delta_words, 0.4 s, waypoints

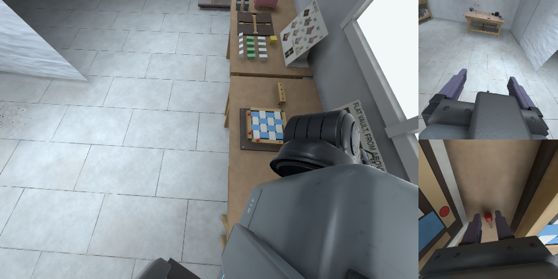R 592 850 429, -4 95 32, -99 0 -11, 32. L -558 298 -241, -93 35 14, 16 2 99, 94. Base. Head -62 69. Camera 876, 0 93 36, 100 0 0

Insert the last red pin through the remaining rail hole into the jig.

R left 1 down 9 away 1 tipaway 0 close 32 L right 0 B500500500
